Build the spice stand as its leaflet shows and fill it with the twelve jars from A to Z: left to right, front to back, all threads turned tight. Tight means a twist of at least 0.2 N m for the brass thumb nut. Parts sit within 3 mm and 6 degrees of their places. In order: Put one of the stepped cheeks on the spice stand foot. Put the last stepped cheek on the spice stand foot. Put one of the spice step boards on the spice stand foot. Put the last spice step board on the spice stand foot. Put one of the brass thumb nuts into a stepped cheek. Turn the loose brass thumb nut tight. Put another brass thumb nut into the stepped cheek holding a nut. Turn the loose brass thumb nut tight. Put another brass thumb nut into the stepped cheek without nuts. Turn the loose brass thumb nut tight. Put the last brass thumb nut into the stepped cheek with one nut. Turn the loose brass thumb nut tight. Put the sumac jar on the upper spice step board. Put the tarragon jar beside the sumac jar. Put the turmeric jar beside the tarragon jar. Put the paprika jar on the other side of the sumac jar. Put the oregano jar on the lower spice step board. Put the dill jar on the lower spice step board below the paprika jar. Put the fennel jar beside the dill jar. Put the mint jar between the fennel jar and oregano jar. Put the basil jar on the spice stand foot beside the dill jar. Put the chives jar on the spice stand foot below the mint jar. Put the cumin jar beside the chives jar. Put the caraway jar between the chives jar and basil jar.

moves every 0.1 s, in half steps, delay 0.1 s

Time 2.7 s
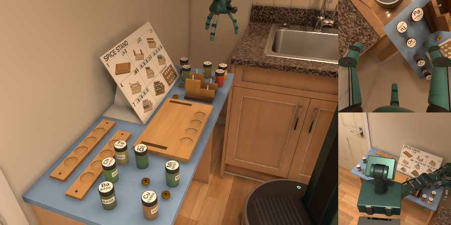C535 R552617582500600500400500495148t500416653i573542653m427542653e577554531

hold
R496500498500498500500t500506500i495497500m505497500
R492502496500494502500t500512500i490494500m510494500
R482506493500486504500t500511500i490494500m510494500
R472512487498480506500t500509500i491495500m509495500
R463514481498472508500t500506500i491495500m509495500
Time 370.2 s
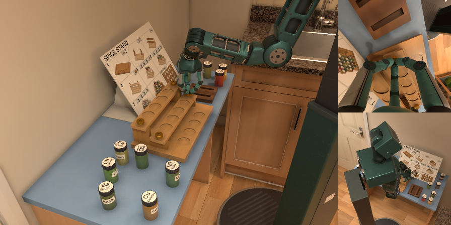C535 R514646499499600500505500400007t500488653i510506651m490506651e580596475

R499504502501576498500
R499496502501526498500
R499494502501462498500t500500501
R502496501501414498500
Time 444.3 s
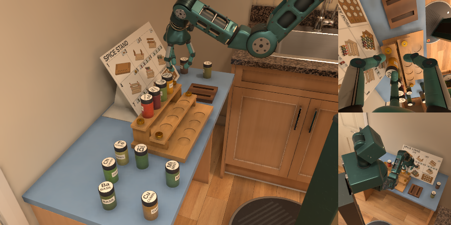C535 R504620504500600499539499408048t500467653i528516653m472516653e569585469

R553514600503504499500
R551514599502504501500
R551514599502504501500
R554514598501506498500
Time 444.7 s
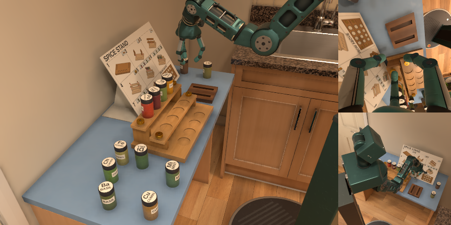C535 R516624527499600499536500407048t500467653i528516653m472516653e577587479

R553514600501506498500
R551514599
R551514599502504501500
R551514599502504501500
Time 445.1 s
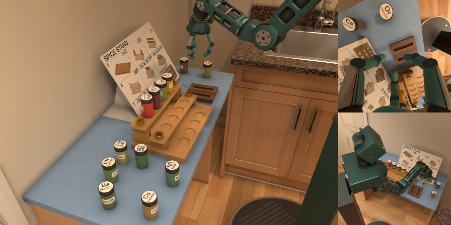C535 R526626545500600499534499406048t500467653i528516653m472516653e580586485

R550518596502504501500
R545526587502504501500
R541538574503504499500
R527550550
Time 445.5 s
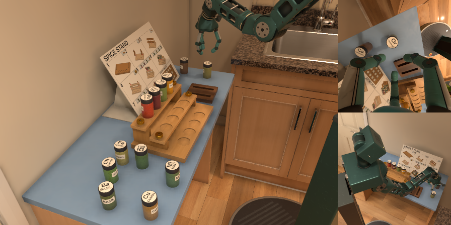C535 R538632565500600500530500405048t500467653i528516653m472516653e583582497

R514556526
R504546511
R501530503
R500514500
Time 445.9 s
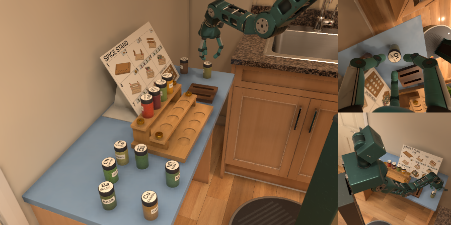C535 R540641569500600500530500405048t500467653i528516653m472516653e584581499

R501506498
hold
hold
hold
R500510500
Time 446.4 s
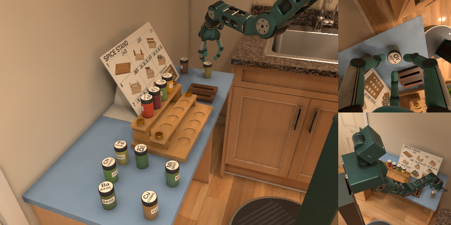C535 R540642569500600501530500405048t500467653i528516653m472516653e584581498

R500520500
R500534500
R500542500
R501536498
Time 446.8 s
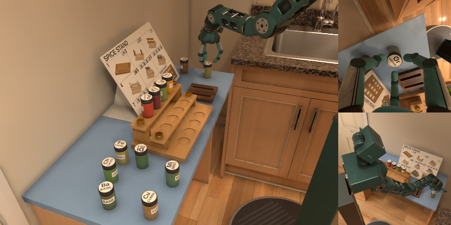C535 R540648569500600500530500405048t500467653i528516653m472516653e583581499

R500524500
hold
R500504500
hold
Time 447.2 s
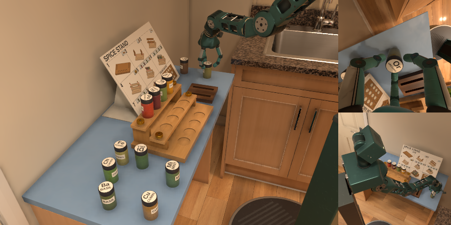C535 R540652569500600500530500405048t500467653i528516653m472516653e583580500

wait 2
Rt500506500i495497500m505497500
hold
Rt500506500m505497500
Ri495497500m505497500
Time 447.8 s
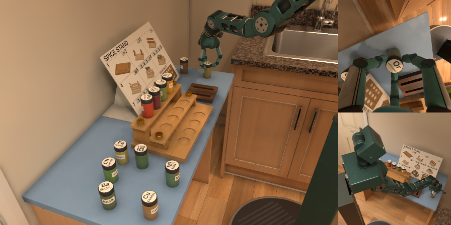C535 R540652569500600501530500405039t500472653i524514653m475514653e583581499

Rt500503499i497499499m504498499
R501498498t500507497i492496497m509495496
R497490492t500512495i488493494m514492493
R492480483t500513495i486492493m515491493
R483472457
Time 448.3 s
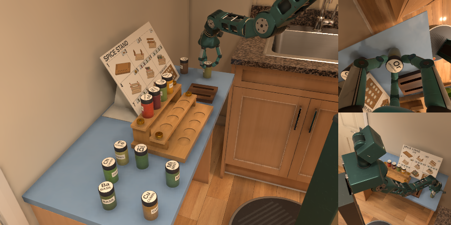C535 R539650567500600501530500405036t500474653i523513652m477514653e583582498

R474468428
R468464408
R465462400i487492494
R463464399
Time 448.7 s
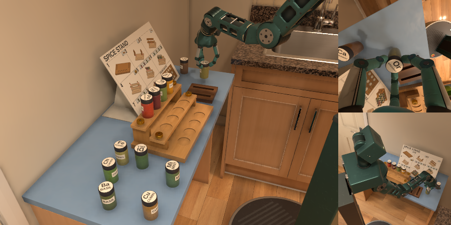C535 R533643550500600501530501405036t500474653i523513652m477513653e585588486

R463464399
R463464399
R463464399
R463462399
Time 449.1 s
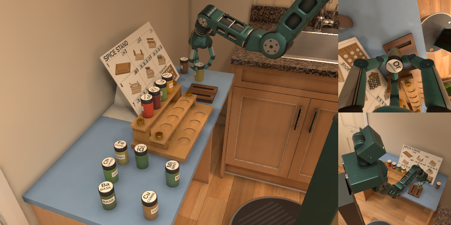C535 R525635530500600501530501405036t500474653i523513652m477513653e584591477

R464462397
R463462399
R461464398
R461464398
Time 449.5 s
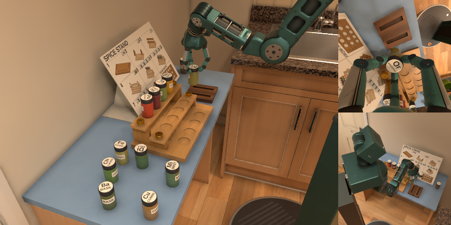C535 R518629512500600501530501405036t500474653i523513652m477513653e582591471

R464468402
R467480410
R471498420
R480524444
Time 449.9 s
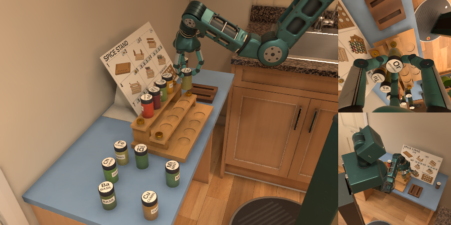C535 R510624490500600501530501405036t500474653i522513652m477513653e576590463

R488542468
R497542488
R501528498
R501514503
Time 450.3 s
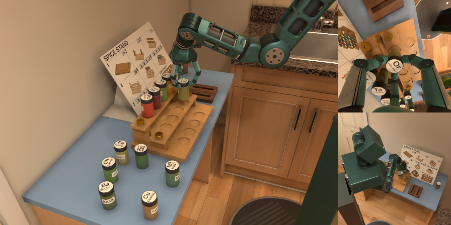C535 R508631486501600501530500405036t500474653i522513652m477513653e576590461

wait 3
R500498500
hold
hold
R501506498499500502500
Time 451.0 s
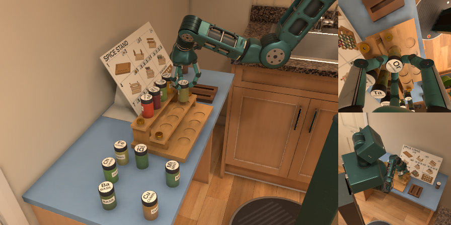C535 R508632486500600500530500405036t500474653i523513652m477513653e577590461

R503512499
R503518499
R502518501
R502516501
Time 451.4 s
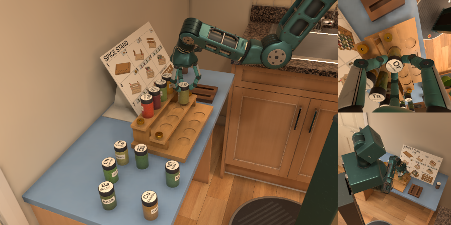C535 R508635486500600500530500405036t500474653i523513652m477513653e578591461

R502512501
hold
R500502500
hold
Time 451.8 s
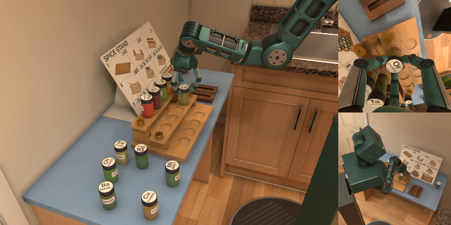C535 R508637486500600500530500405038t500472653i523514652m476514653e578591461

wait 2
Rt500506498i494496498m507495497
Rt500499500i499500500m501500500
Ri501500500m499500500
R500498500t500498500i501501500m499501500
R500488500t500498500i502501500m498501500
R500476500t500498500i502501500m498501500
R500464500t500496500i504502500m497502500
R505464498
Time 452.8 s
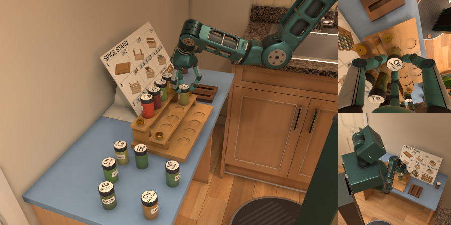C535 R508634486500600500530500405043t500470653i525515653m474515653e578591461

R523476493
R543494489
R558508485
R560514484
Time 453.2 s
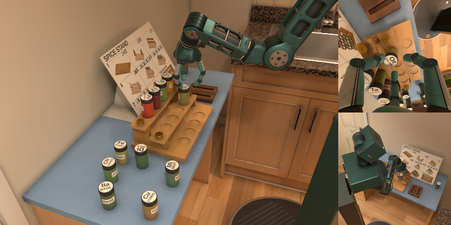C535 R514630485499600500530500405049t500467653i528516653m472516653e583593460

R548514487
R530510492
R512506497
hold
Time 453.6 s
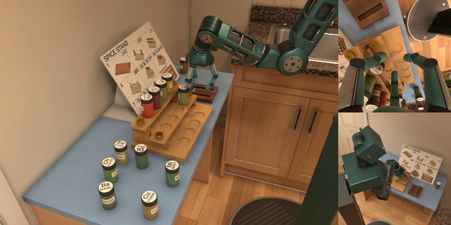C535 R522632482499600500530500405049t500467653i528516653m472516653e590596459

hold
hold
hold
B499500501
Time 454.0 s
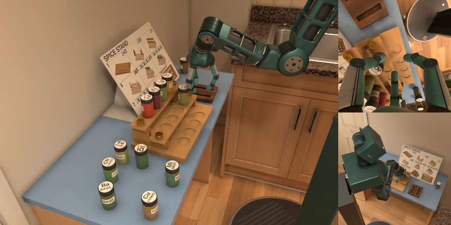C535 R523632482500600500530500405049t500467653i528516653m472516653e590596459

B494500508
B484500520
B472499536
B460498551
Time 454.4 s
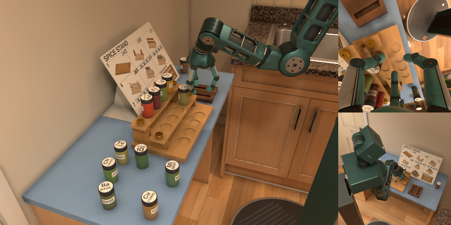C535 R523633476500600500533500406049t500467653i528516653m472516653e592596452

R504496488 B451497562
B444497569
R503498495 B440496574
B439496577
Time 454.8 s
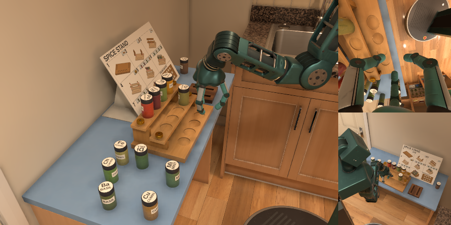C535 R530632439500600500550500413049t500467653i528516653m472516653e603596427

B440496576
B444496570
B450497562
R500500503 B459498551
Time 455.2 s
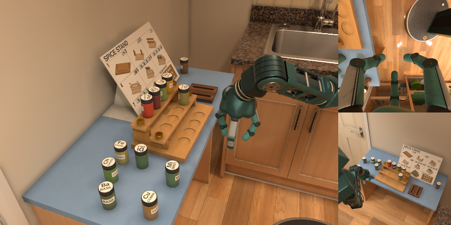C535 R546632399500600500567500426049t500467653i528516653m471516653e619596404

B469498538
R496502508499500498500 B481499524
B494499510
R493502507 B507499508
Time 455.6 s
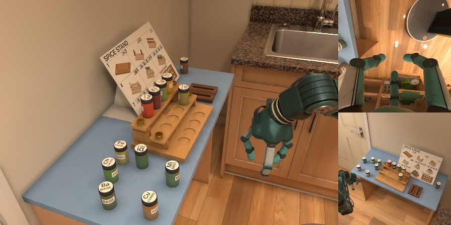C535 R557632382500600500574501433049t500467653i528516653m471516653e627596396

B521500519
R494502502 B533500536
B544501549
B553503560
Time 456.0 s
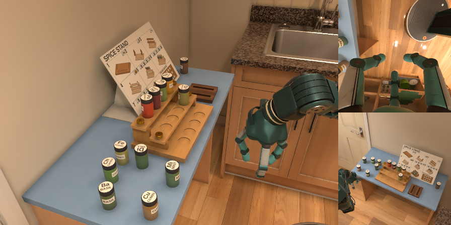C535 R550632381500600500578500437049t500467653i528516653m471516653e616596399

R497502499 B561504568
B566504571
B568504571
B568505573
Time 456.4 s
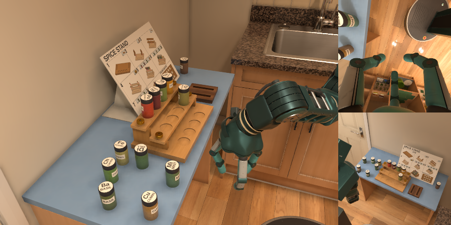C535 R532632370500600500588500452049t500467653i528516653m471516653e593596401

R499500498 B565505570
B560504563
B552503553
B542502544
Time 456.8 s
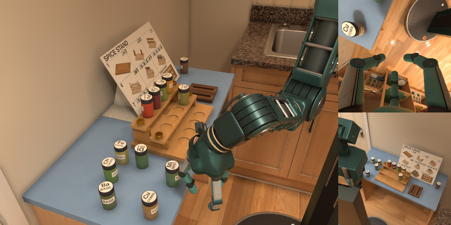C535 R515632356500600500595500470049t500467653i528516653m471516653e571596398

B531502532
B519501519
hold
R504498504
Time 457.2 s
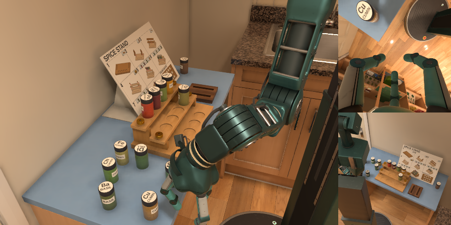C535 R509633349501600500598500478049t500467653i528516653m471516653e563596396

hold
hold
hold
hold
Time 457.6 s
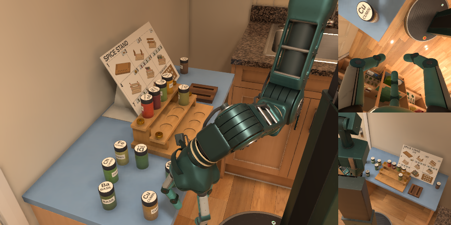C535 R510632350500600500598500478049t500467653i528516653m471516653e563596396

R493502511500502500500
R488502523500506500500
R476504546500510500500
R462506566500514500500
